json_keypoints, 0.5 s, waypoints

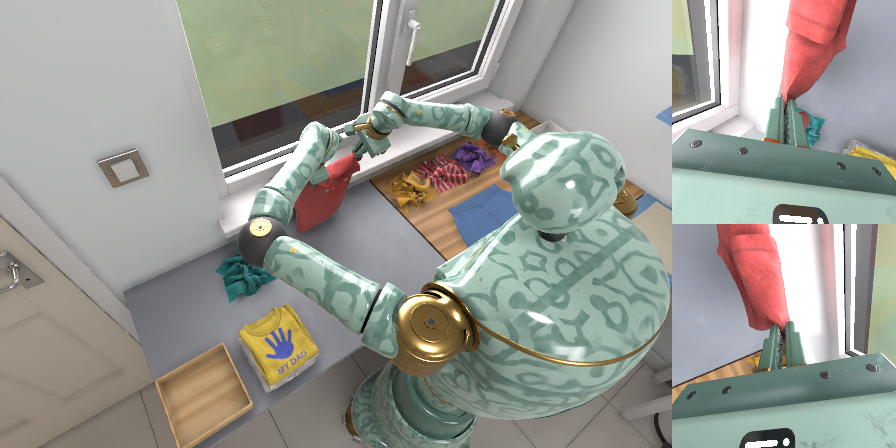R 600 -48 336, 41 9 -91, 91 -1 42, 7. L 601 134 322, 41 -4 -91, -91 0 -41, 3. Base. Camera -31 490 1049, 49 -37 -79, -55 -83 5
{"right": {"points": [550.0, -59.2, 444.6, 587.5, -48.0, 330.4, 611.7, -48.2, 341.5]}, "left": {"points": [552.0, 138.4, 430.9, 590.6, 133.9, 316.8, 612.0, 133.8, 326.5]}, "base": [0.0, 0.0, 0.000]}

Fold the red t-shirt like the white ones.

{"right": {"points": [496.4, -58.7, 393.6, 528.2, -47.5, 277.7, 551.7, -47.8, 286.9]}, "left": {"points": [496.5, 139.5, 380.1, 530.5, 134.9, 264.6, 549.1, 134.8, 271.9]}, "base": [0.2, 0.0, 0.000]}
